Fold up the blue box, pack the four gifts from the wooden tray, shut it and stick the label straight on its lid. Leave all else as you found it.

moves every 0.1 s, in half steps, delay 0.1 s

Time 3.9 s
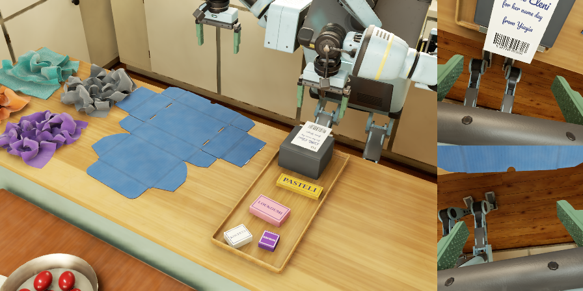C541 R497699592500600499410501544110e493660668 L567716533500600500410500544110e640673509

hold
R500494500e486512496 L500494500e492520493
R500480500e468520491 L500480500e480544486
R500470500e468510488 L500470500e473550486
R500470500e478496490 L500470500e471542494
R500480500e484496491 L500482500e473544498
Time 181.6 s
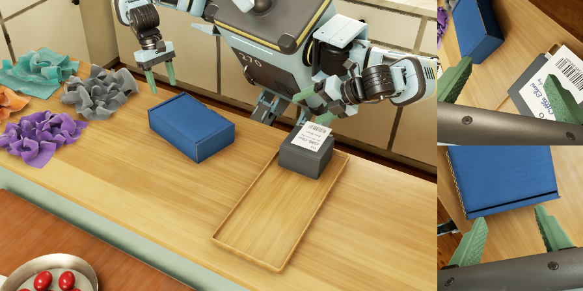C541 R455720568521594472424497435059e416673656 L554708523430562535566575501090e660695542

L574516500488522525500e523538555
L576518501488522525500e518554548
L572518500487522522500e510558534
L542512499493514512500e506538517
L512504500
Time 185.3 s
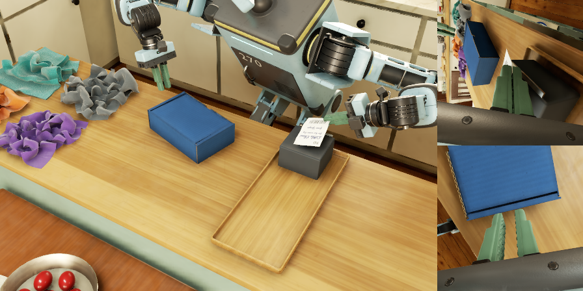C541 R456720568520594472424496435014e416673656 L569717527425547546540588475000e664716554

L428450520500506500500
L409482525500508500500e466476424
L399496529500510500500e461468421
L400498527499510502500e448462418
L399500529501510503500
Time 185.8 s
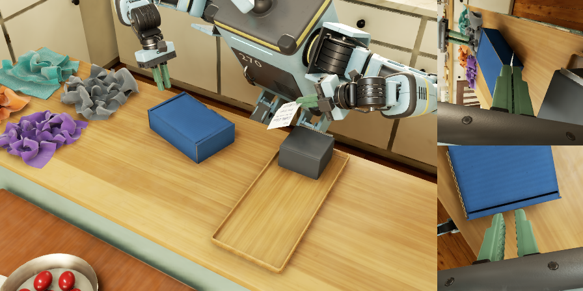C541 R456720568520594472424496435014e416673656 L548708533429548551538588472000e656708535

R499504502 L400502527502510501500
L399502529500510500500
L399500529499508502500
L400500527499508502500
L399500526500508500500
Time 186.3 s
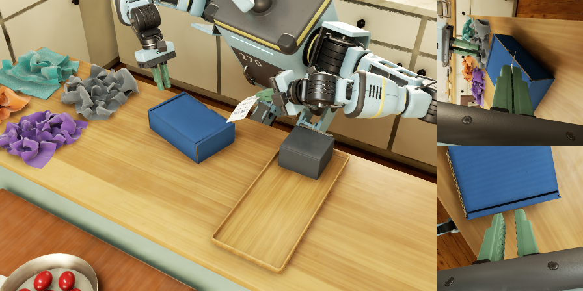C541 R456720569520594472424496435014e416673656 L521708541434547558535588469000e636696514

L398502528500510500500
L400502527499510502500e390466458
L403508527499508502500e389480467
L409520525500508500500e393504472
L438554515e430526482
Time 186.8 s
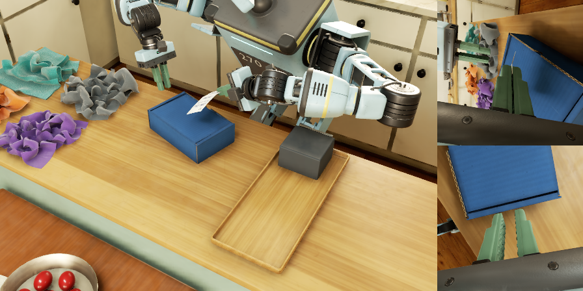C541 R456720569520594472424496435014e416673656 L494709549440547564532588465000e607688500

L472580504e468532491
L493568500499500502500e493526496
L500542500e497516498
L500528500500500500500
L501522498
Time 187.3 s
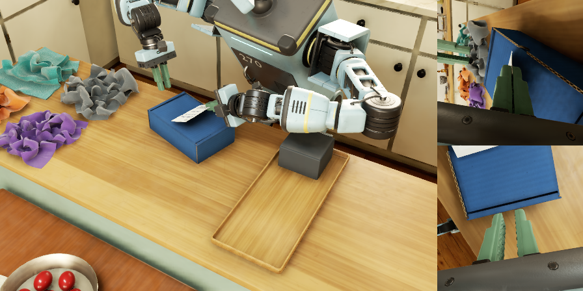C541 R456720569520594472424496435014e416673656 L488724551441547565532588465000e596694498

L501514498
hold
hold
hold
R518500457e510488455
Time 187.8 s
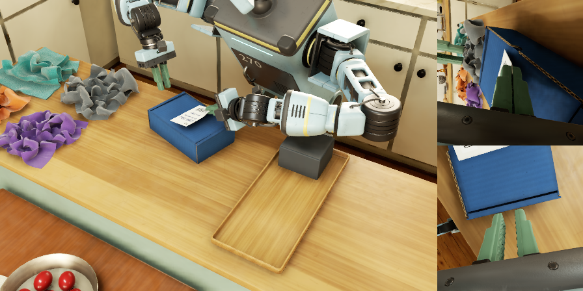C541 R456720569520594472424496435014e416673656 L488726550441547565532588465000e596696497

R536502415e523484409
R547504397500498500500e534484395
R543508403500498500500 L501502498
R536524419
R527544439
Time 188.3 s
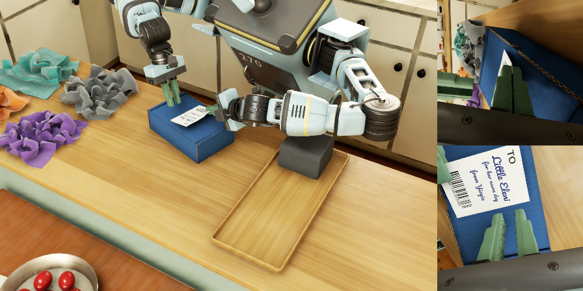C541 R465721547520594473425497434014e422671635 L488726550441547565532588465000e596696497

R513548466
R503540490
R500524500
R499516502
R499516502502498501500e501500498
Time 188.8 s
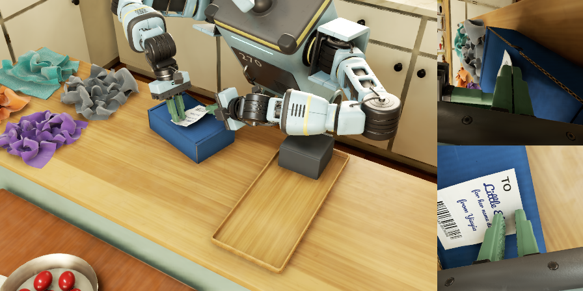C541 R468729540521594471425496434014e425675626 L488726551440547565532588465000e596695497

Re501500498
hold
L500500500500500500512
hold
R499514502 L503498495
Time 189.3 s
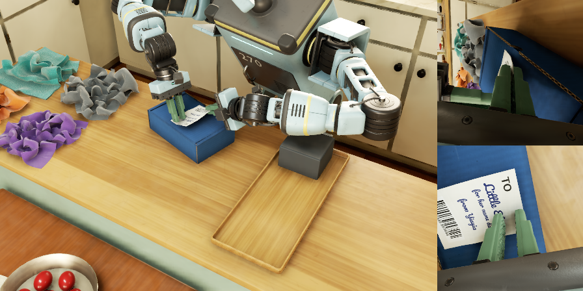C541 R468729540521594471425496433014e425675627 L488726551440547565532588465009e596696497

L518494481
L535486465e545520506
L544468454
L540454452
L534442458
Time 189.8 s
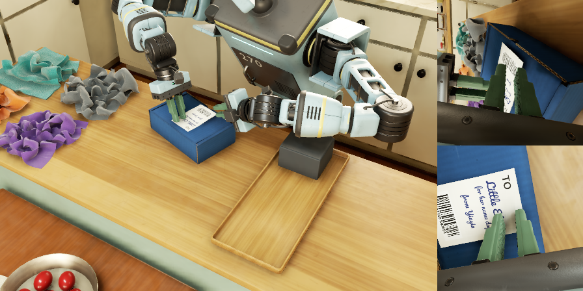C541 R468729540521594472426496433015e425675627 L496721543440547565531588465012e604698499

L530436464
L528432468e524480507
R499512502 L523436472e518478508
R503498502 L513460482
R514484504 L503488495
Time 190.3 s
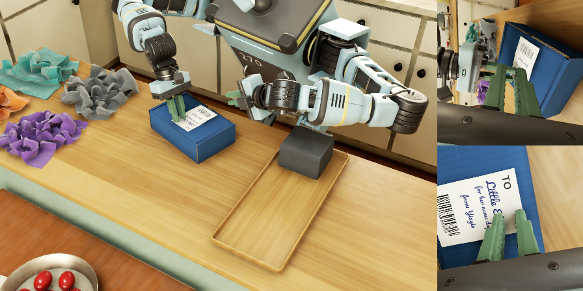C541 R468729541521594472426496433015e425675627 L503704534440547565531588465012e612694501

R543482507
R564496510
R545516506e513490487
R515526502
R499520502 L498502499
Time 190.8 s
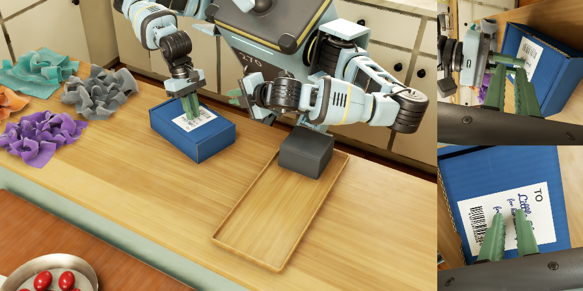C541 R479728542520594472426496433014e428672624 L504704534440547565531588465012e612693501

hold
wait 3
R499510502
R502494504
R510480511
R529482526
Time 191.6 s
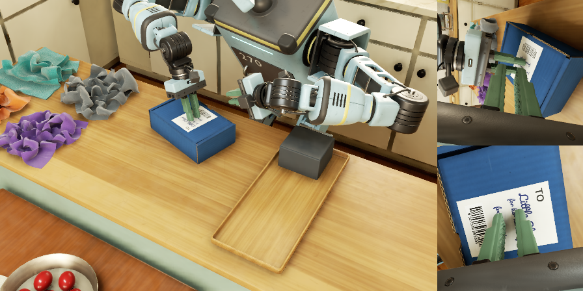C541 R479729542521594472426497433014e428672624 L503704534440547565532588465012e612693501

R543498542
R531516530e501490505
R510526511
R500520500
hold
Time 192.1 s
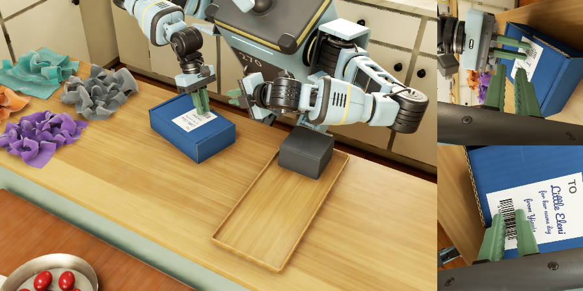C541 R486730549520594472426496433014e428669625 L504704534440547565531588465012e612693501

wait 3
R500506500
R500490500
R500474500
R499474497
hold
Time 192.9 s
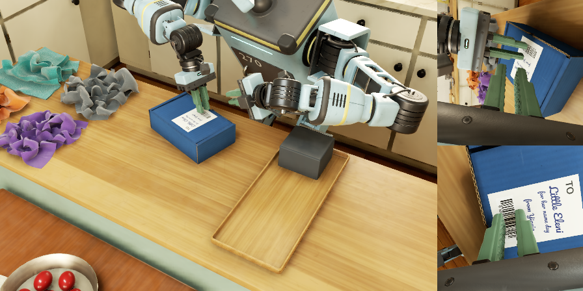C541 R486726549520594472426496433014e428669626 L503704534440547565532588465012e612693501

hold
R500500500
R499496502500500500540 L500500500500500500540
R489470510500500500540 L500500500500500500540
R476446521500500500538 L500500500500500500540
R460450537e481484552 L499500502500500500527
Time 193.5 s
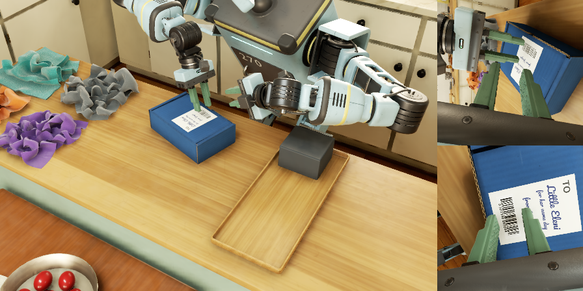C541 R485723550520594472426497433037e428668627 L504704534440547565531588465033e612693501

R444468551e472492567
R437476556e468502574 L500500500
R437478556e471508573
R440478555e475510574
R440476555e479512571
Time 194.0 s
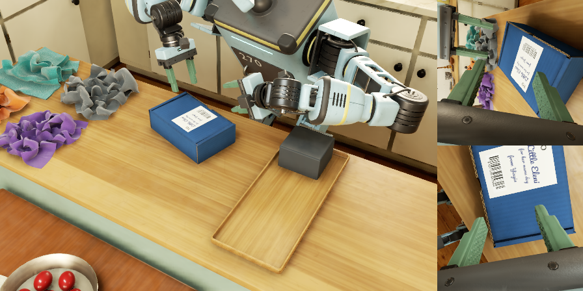C541 R472714561520594472426496433060e421666645 L503704534440547565531588465060e612693501

R439476557e483510571
R442480552e487510565
R463488532
hold
hold
